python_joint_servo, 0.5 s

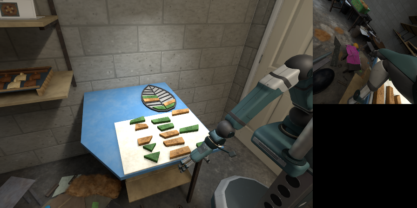R joints -86 32 111 -2 -6, 84 575 52, 7 3 -100, -3 100 3, 96, tips 15 -28 114, 21 121 115, 5 122 115. Torso joints 567. Base. Camera -297 914 711, 79 -28 -54, -32 -95 2
arm.servo_j([-1.509, 0.560, 1.932, -0.026, -0.109])
arm.gripper.move(0.096)
arm.move_thumb(0.015, -0.028, 0.114)
arm.move_index(0.021, 0.121, 0.115)
arm.move_middle(0.005, 0.122, 0.115)
torso.move(0.567)
base.move(0.000, 0.000, 0.000)

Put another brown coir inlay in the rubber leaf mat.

arm.servo_j([-1.443, 0.568, 1.918, -0.024, -0.062])
arm.move_thumb(0.015, -0.016, 0.121)
arm.move_index(0.021, 0.108, 0.123)
arm.move_middle(0.004, 0.109, 0.124)
